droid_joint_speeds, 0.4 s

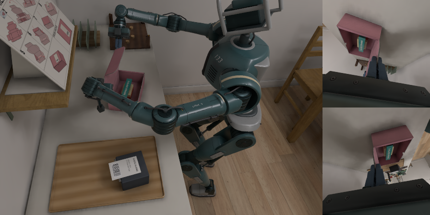R joints 79 27 -55 46 104 -93 -72, 614 -167 175, -3 68 -73, -100 -3 2, 2. L joints 91 34 -88 59 128 -73 -65, 608 142 173, 4 -67 -74, 100 9 -3, 2. Torso joints 336. Base. Camera 308 908 953, 3 -67 -74, -99 -11 6

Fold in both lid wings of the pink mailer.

[-0.32, 0.55, 0.03, 1.27, -0.26, 0.75, 1.36, 0.97, 0.19, 0.46, -0.28, 1.07, -0.51, 0.88, 1.39, 0.97, -0.001, 0.000, 0.000, 0.000]
